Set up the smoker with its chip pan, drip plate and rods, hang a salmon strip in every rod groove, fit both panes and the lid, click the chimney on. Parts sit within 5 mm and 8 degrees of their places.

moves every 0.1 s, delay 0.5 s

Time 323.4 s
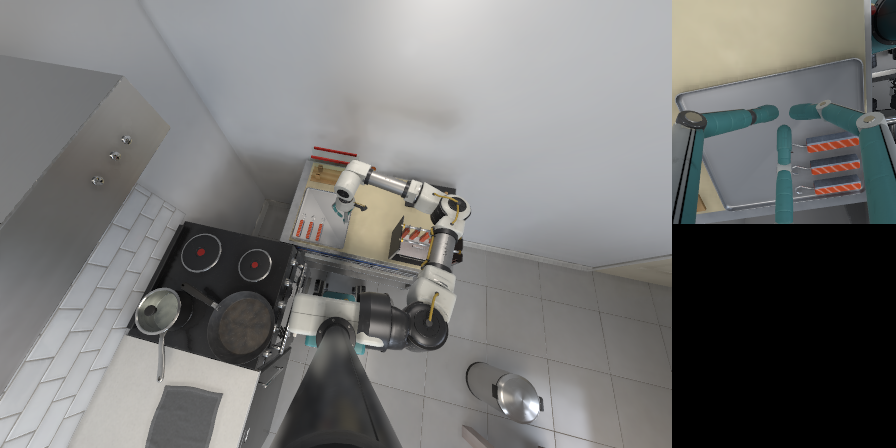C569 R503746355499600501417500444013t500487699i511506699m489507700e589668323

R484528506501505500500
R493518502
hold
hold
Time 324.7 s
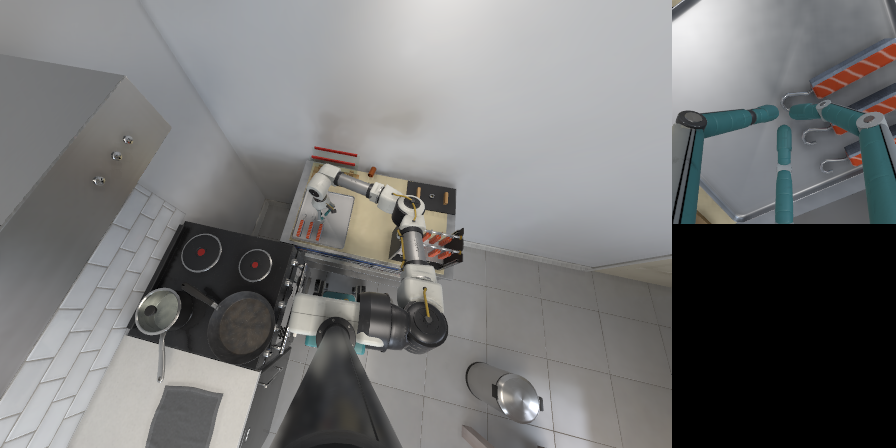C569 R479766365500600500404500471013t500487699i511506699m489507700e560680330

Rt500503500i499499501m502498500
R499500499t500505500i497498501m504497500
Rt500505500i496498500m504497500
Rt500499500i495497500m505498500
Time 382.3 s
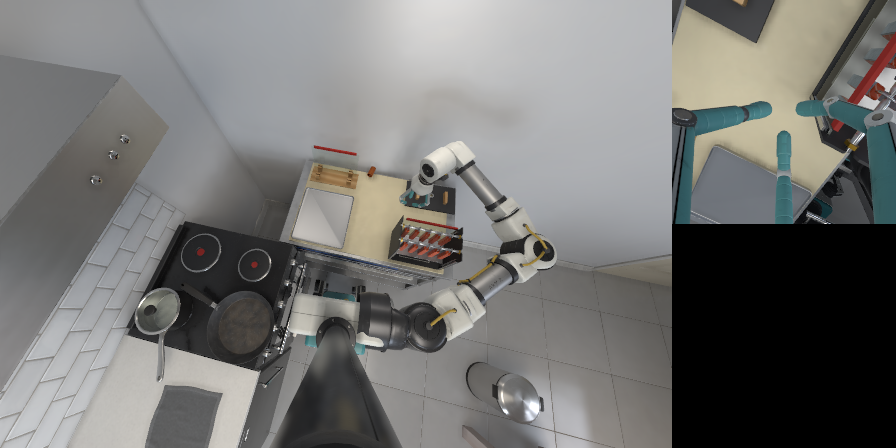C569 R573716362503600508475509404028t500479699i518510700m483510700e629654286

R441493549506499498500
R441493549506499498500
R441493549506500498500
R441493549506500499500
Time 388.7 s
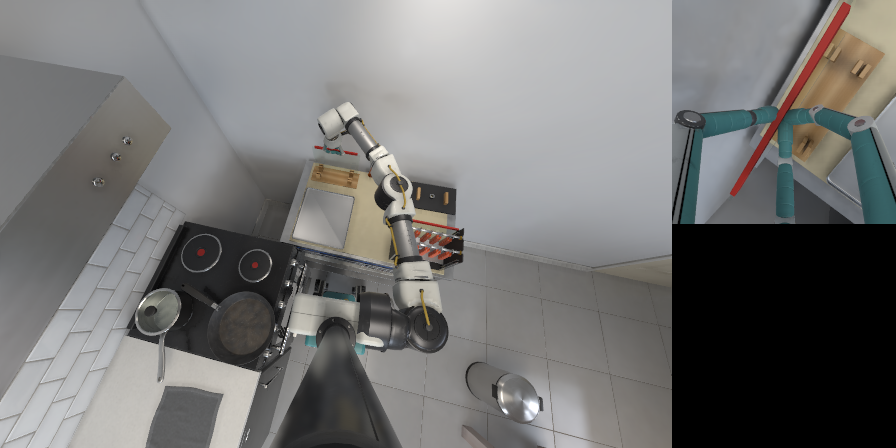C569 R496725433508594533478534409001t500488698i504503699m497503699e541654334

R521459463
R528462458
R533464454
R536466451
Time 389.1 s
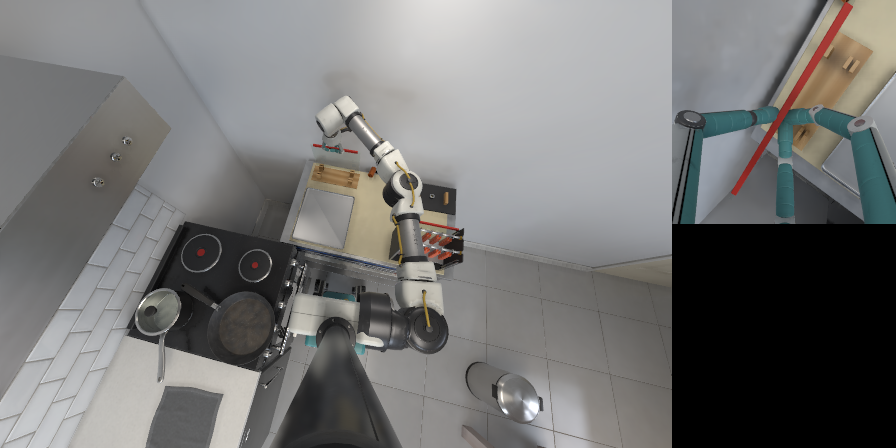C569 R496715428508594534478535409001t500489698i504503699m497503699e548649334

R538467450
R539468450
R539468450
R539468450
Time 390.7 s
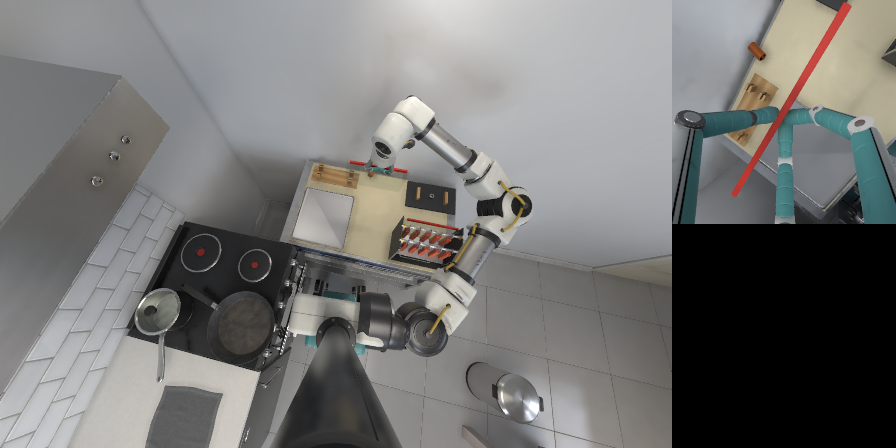C569 R538676373508594534478535409001t500489698i504503699m497503699e608632310

R548492442491499506500
R548493442491499506500
R548494442491499506500
R547494442491499506500
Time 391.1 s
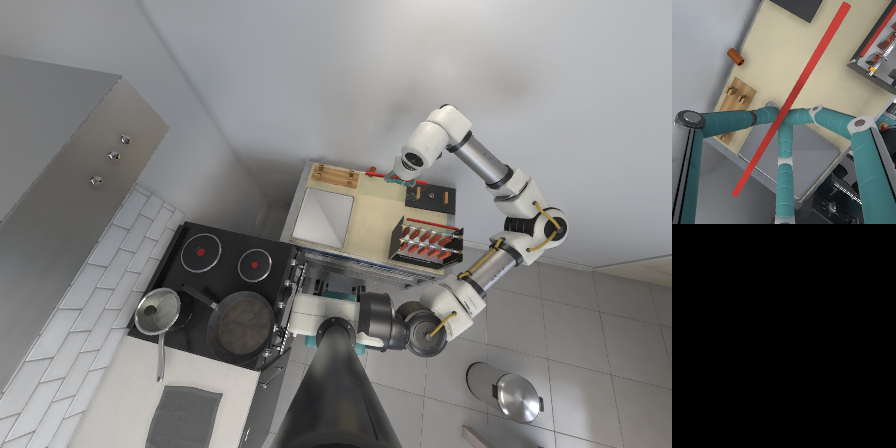C569 R551670356504595530478530407001t500489698i504503699m497503699e621631295

R547494443492499507500
R546495443492499506500
R544495446492500506500
R539496451493500505500
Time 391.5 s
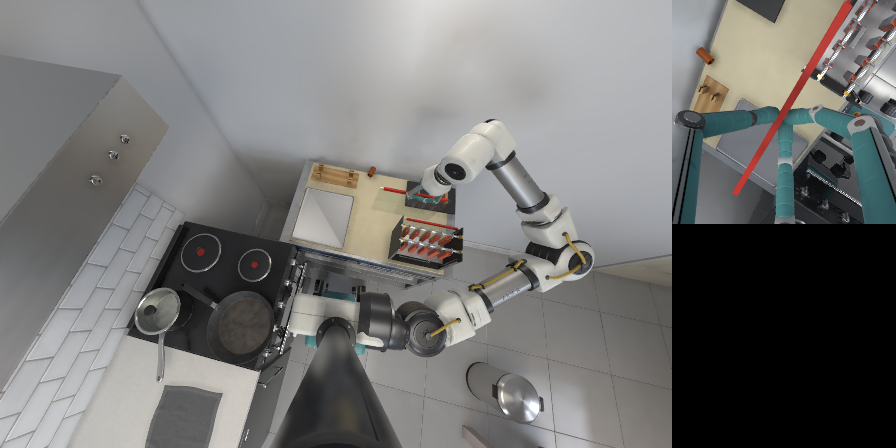C569 R566668339497598522477521405001t500489698i504503699m497503699e633635277

R533496459494500504500
R524496468495499503500
R517496477496499502500
R509496486
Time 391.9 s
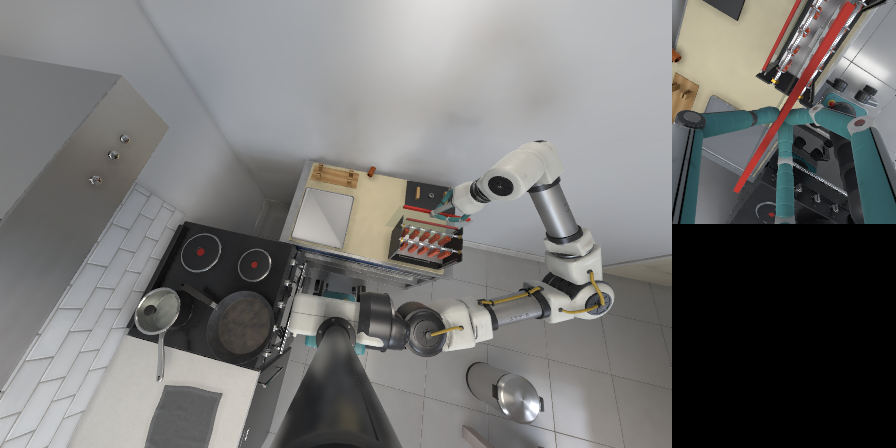C569 R580668321490599513477511403001t500489698i504503699m497503699e639641256

R504497493499500501500
R500497497
hold
hold
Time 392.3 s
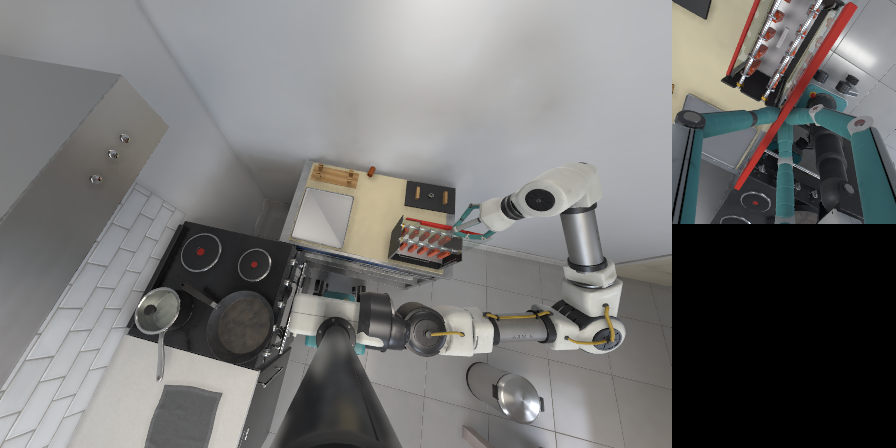C569 R591667307485599507477503403001t500489697i504503699m497503699e641644240

hold
hold
R497498499
hold
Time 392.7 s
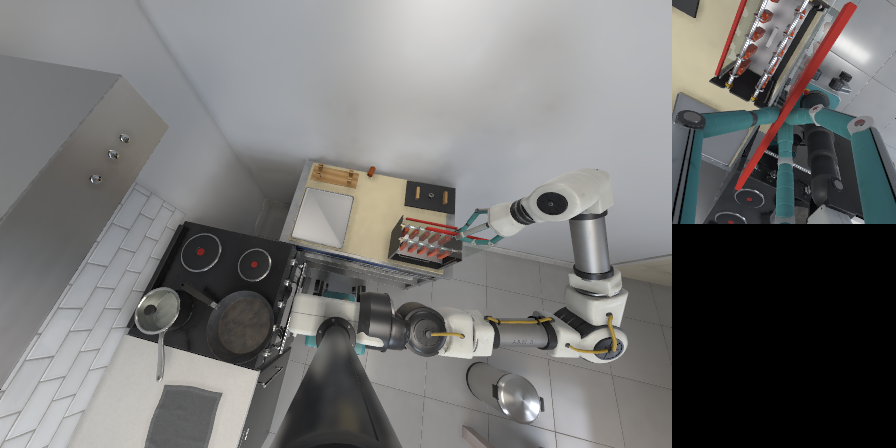C569 R594667304483599504477501403001t500489697i504503699m497503699e641645237

hold
R498497499
hold
hold
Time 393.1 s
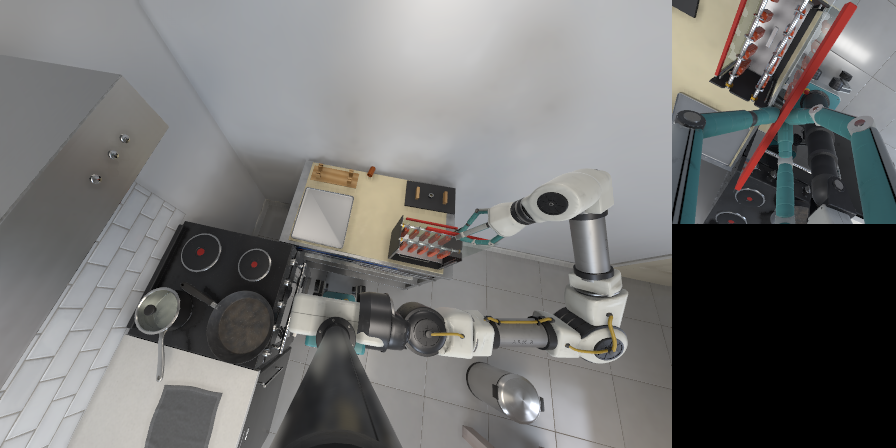C569 R594667304483598504477501403001t500490697i504503699m497503699e641645237

R498499500
R499502500500501500500
R499504501
R499506501500502500500
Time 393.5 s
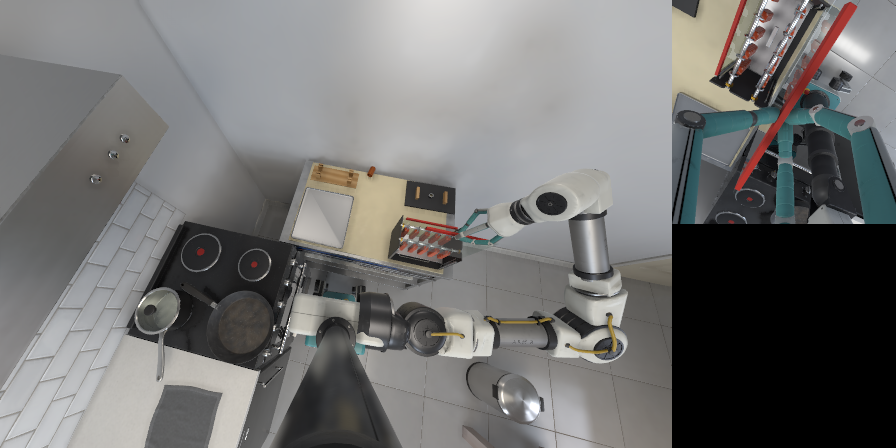C569 R594667304483599504477501403001t500490697i504503699m497503699e641645237

R499508501
R499511500
R502511499
R504509497
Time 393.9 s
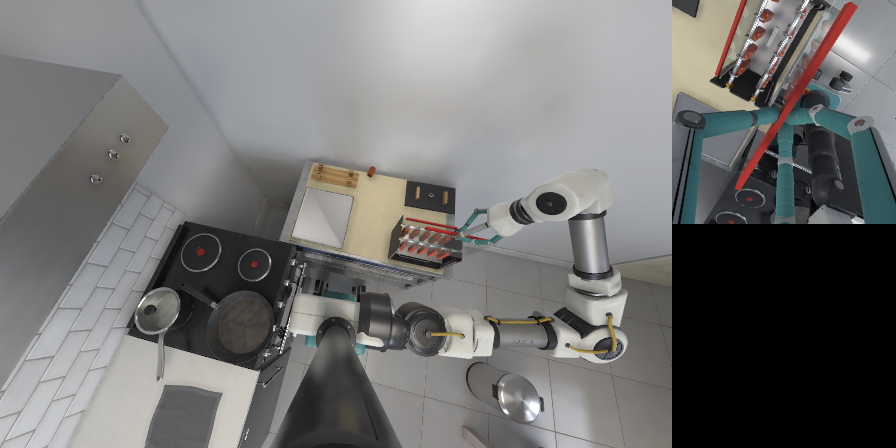C569 R594668304483599504477500403001t500490697i504503699m497503699e641645236

R504507497
R502507497500500498500
R495507499499500495500
R489507501498500491500
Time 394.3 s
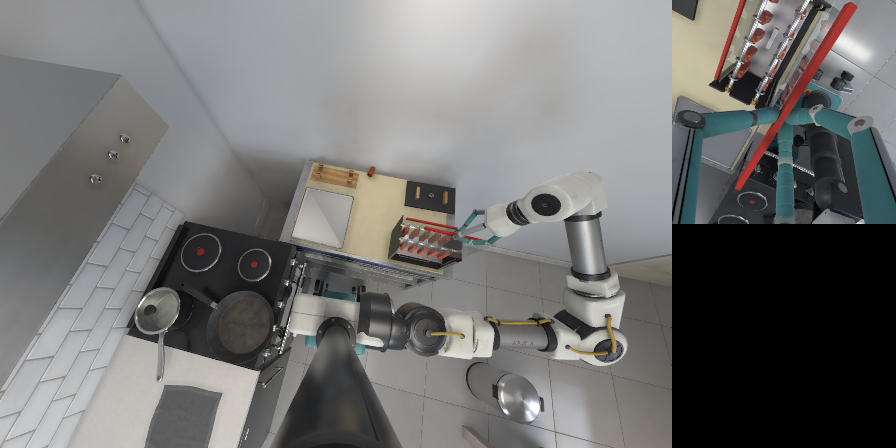C569 R594671305483599504475500403001t500490697i504503699m497503699e641646235

R483506502497500489500
R482505503497500488500
R485502502
R491500500499500495500
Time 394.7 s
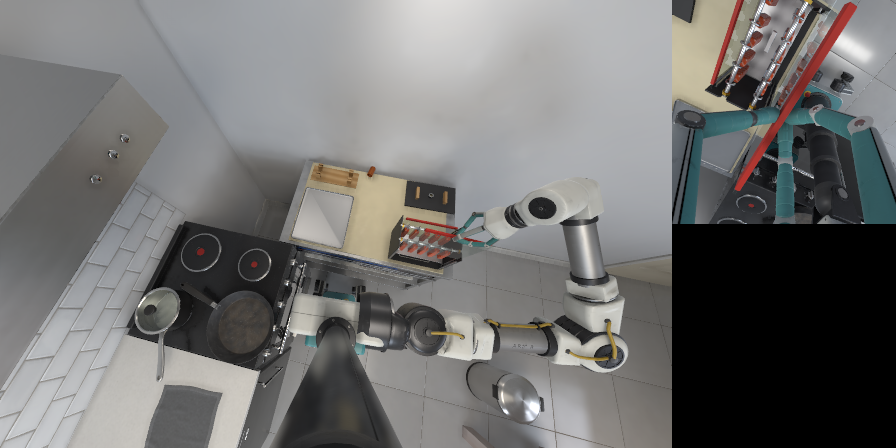C569 R596675304484599505475500403001t500490697i504503699m497503699e640646232

hold
hold
hold
hold
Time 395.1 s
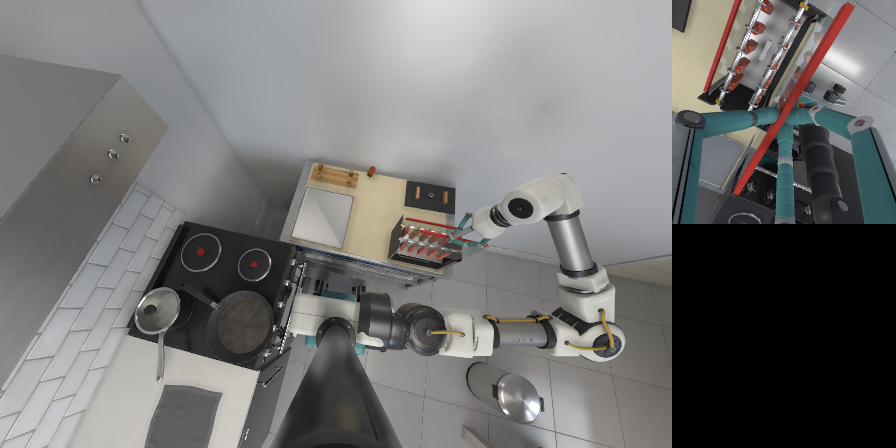C569 R593678305494600502475500403001t500490697i504503699m497503699e641646239

hold
hold
R498498499
hold
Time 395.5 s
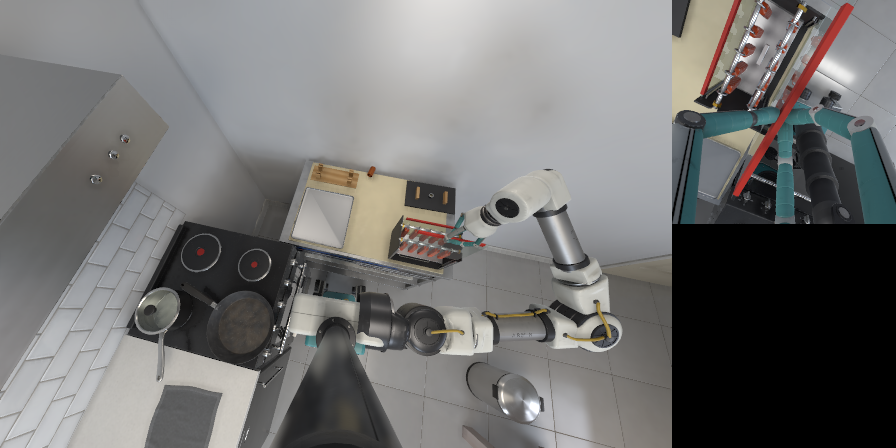C569 R592678305498600501475500403001t500490697i504503699m497503699e641645242

hold
R498498499
R498499499
R498501499
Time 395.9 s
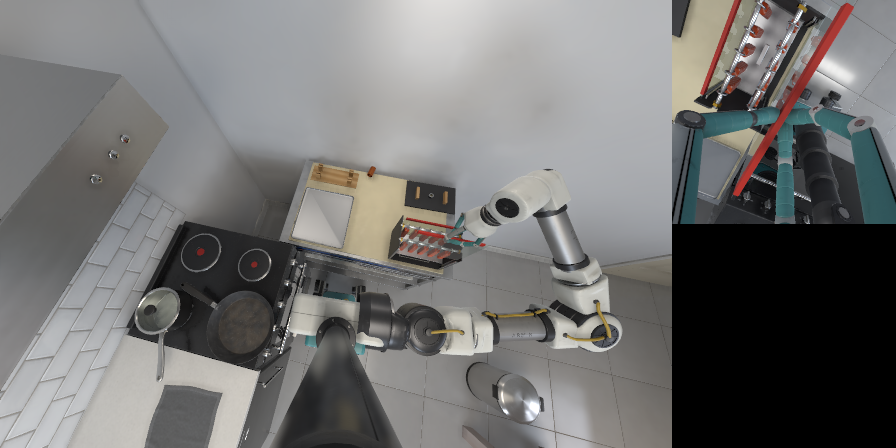C569 R592678305498600501475500403001t500490697i504503699m497503699e641645242

R498503499
R498504499
R498505499
R498505499
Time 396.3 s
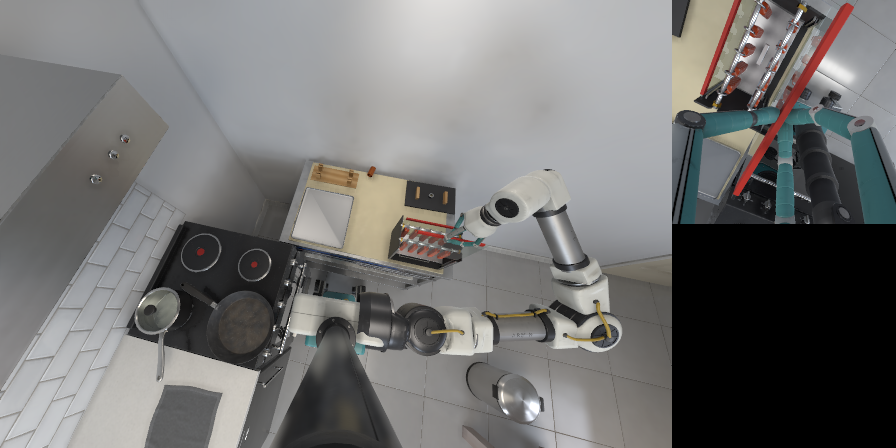C569 R592679305498600501475500403001t500490697i504503699m497503699e641645242

R498504499
hold
hold
hold
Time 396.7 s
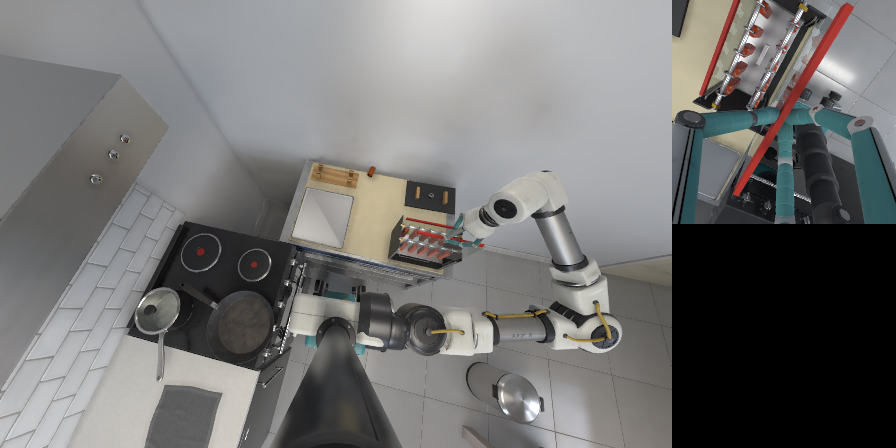C569 R592680305498600501475500403001t500490697i504503699m497503699e641646241

hold
R498508497
R498520496
R498533496
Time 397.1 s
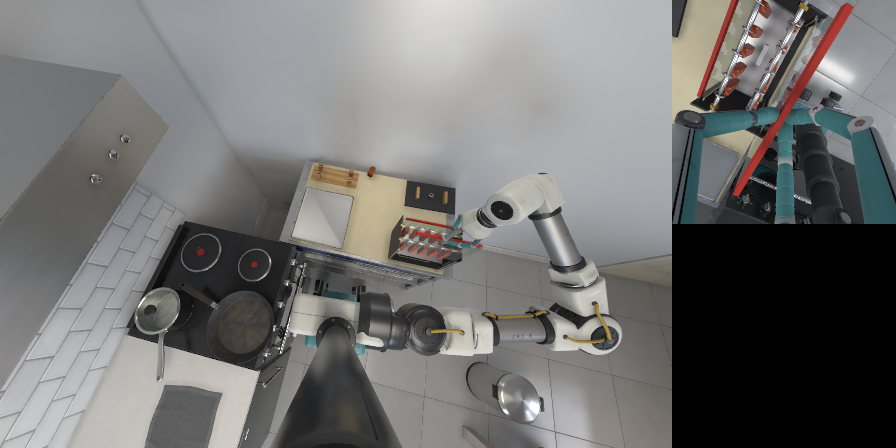C569 R592682305498600501475500403001t500490697i504503699m497503699e641646240

R498541496
R498549497
R498555497
R497557497504500498500
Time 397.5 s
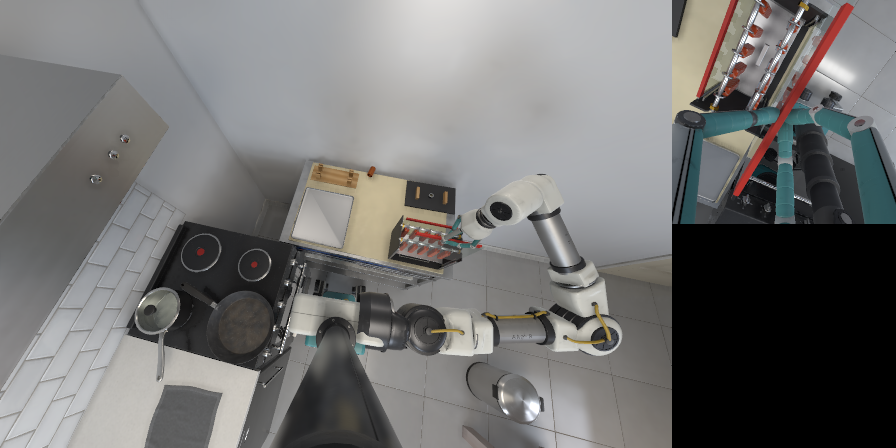C569 R592684305498600501475500403001t500490697i504503699m497503699e641646240

R497556496509500497500e497504465
R497550495513500495500e496504461
R497542495514500495500
R496531496511500496500
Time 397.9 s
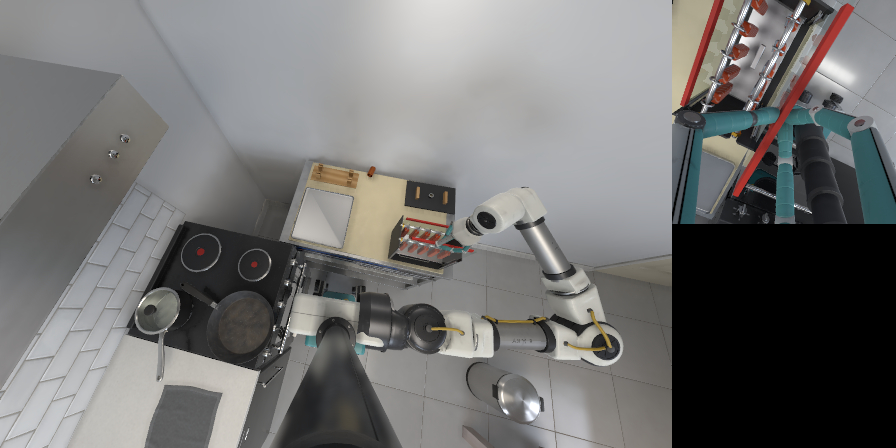C569 R592698304498600501475500403001t500490697i504503699m497503699e641648234

R496523497507500498500
R497517498
R498515499t500520492i474484485m527483485
R499511499t500507498i491494496m509494496
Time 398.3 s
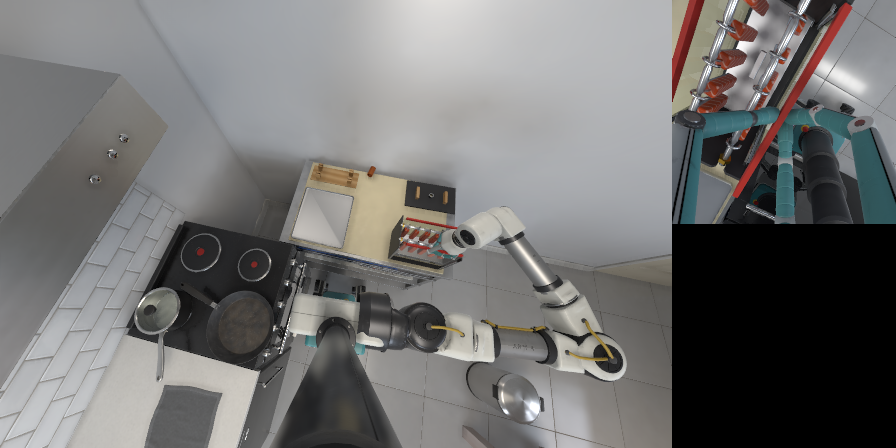C569 R592715304502600509475509404001t500489697i504503699m497504699e640649226

Rt500499500i501500500m499500500
Rt500499500i501500500m499500500
Rt500499500i501501500m498501500
Rt500499500i501501500
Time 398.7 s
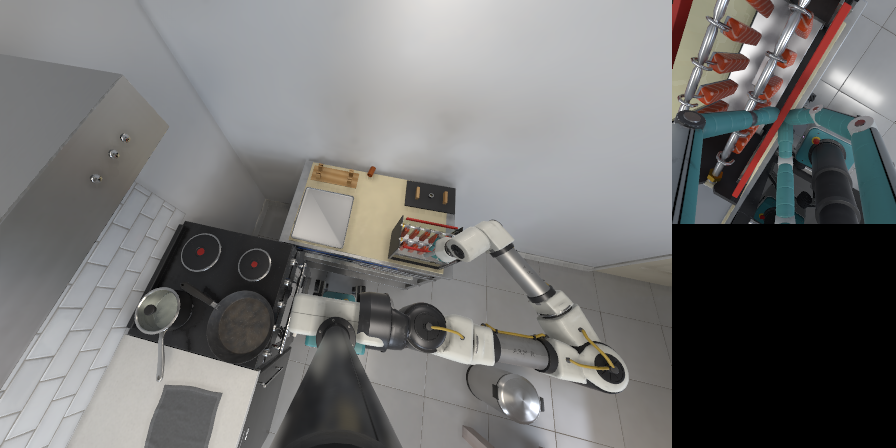C569 R591724304504599516476517404001t500489697i504504699m497504699e639649221

R498500499t500498499i502501499m498501499
Rt500498499
hold
Rt500499501i505502501m494502501
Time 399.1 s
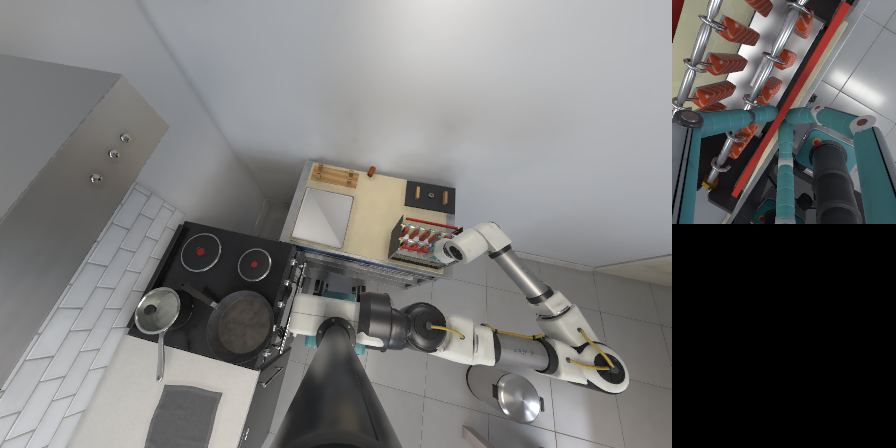C569 R592726304504599517476517405006t500486698i506505699m495505700e639649220

Ri505502501m494502501
R498497499t500500502i505502501m494502501
R498487499500500499500t500501501
R498477500t500497501i505502500m495502500
R499473501t500491500i509505500m491505500
R500476505t500490500i509505500
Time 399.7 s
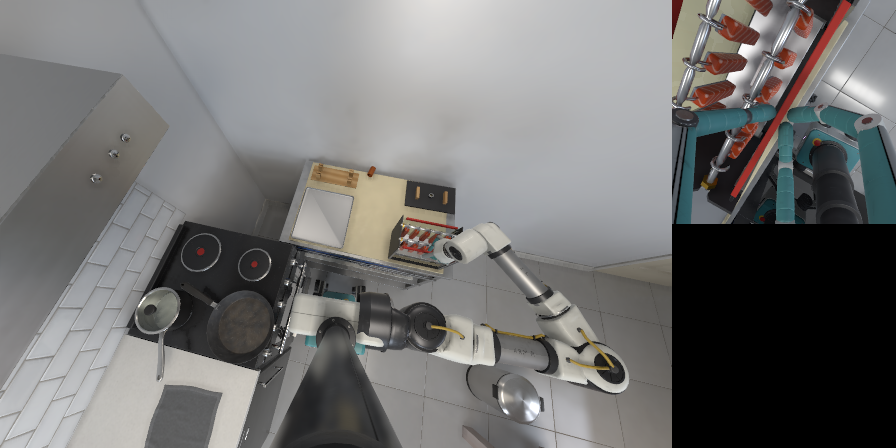C569 R592727304504599517476517405012t500484698i509506698m492506699e639649220

R505483516m494503500
R509490529m498501500
R516495546498499500500
R520497559497499501500
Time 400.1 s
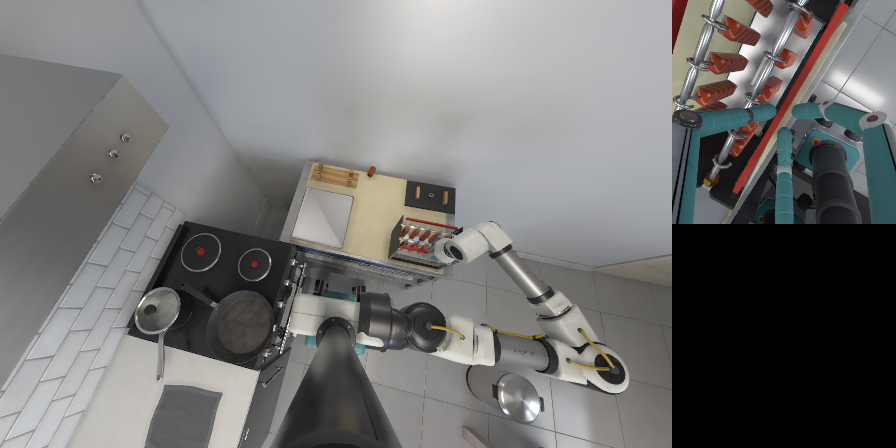C569 R592724304505598517476517405020t500484699i514508699m486509700e639649220

R524498568497499501500
R525498572497499501500
R525499573497499500500
R525499573497499500500e495501561
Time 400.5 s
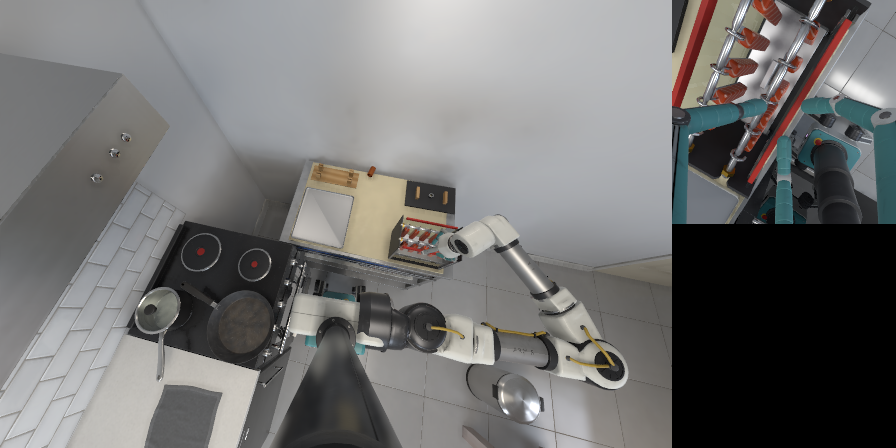C569 R593718308505598517476517405040t500474699i523513699m477513700e640649224

R525501573498499500500e491500561
R526503573498499500500e488499560
R526509572498499500500
R525516570498499500500
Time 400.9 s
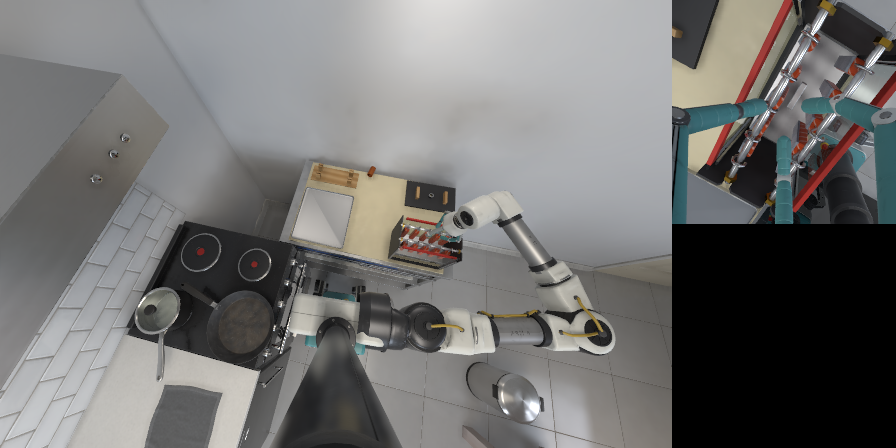C569 R600718327503599513477513404040t500474699i523513699m477513700e641650241

R524525568498499500500
R523534564498499499500
R521543559498499499500
R519550554498499499500
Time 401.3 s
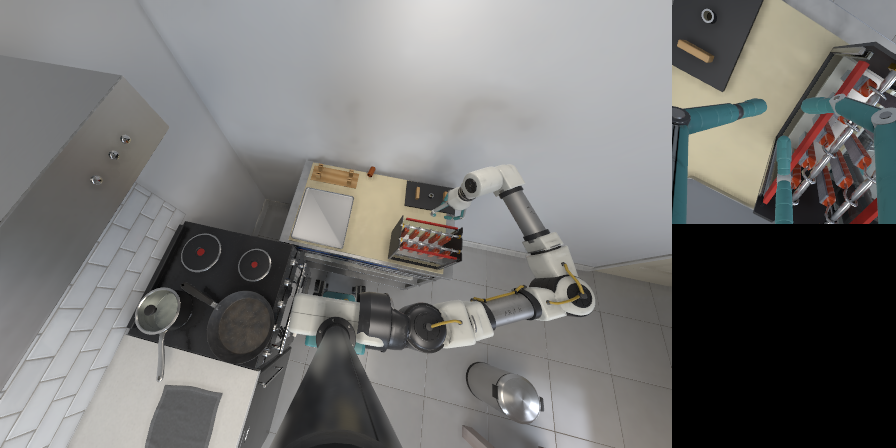C569 R609719350502600509478509403040t500474699i523513699m477513700e639651260

R518555550498500500500
R517558547498500500500
R514561540498500500500
R511561532
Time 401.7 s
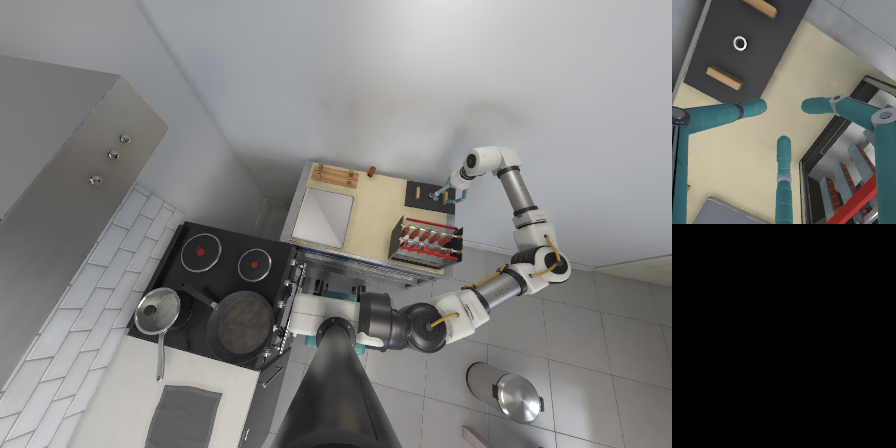C569 R617725371501600505479505402040t500474699i523513699m477513700e632653279

R507555520
R504543510
R501527503
hold
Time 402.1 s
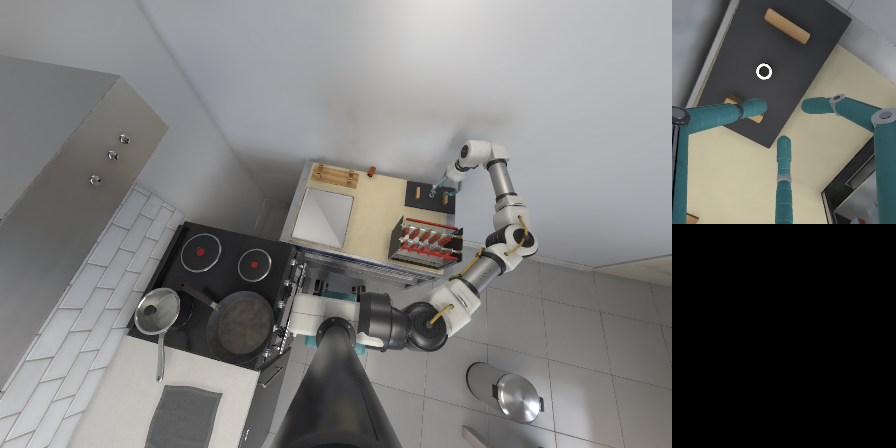C569 R623741388500600502479502402040t500474699i523513699m477513700e621660297

hold
R499500498500500499500
hold
hold
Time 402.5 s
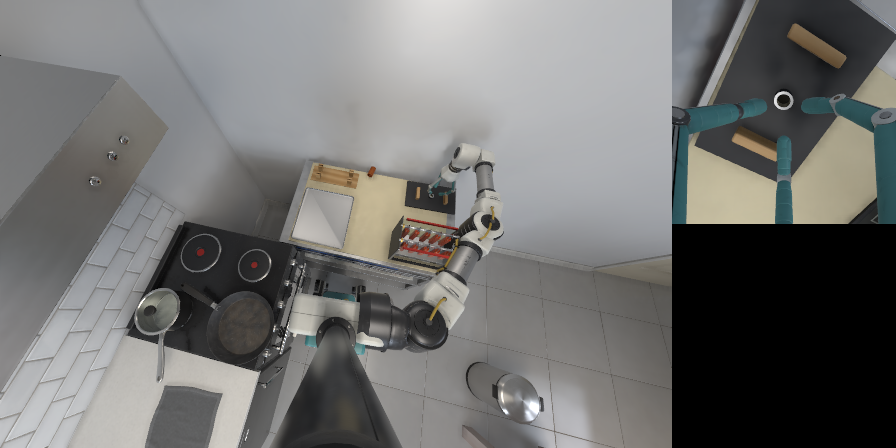C569 R626759396500600500480500402040t500474699i523513699m477513700e609668309

hold
hold
hold
hold
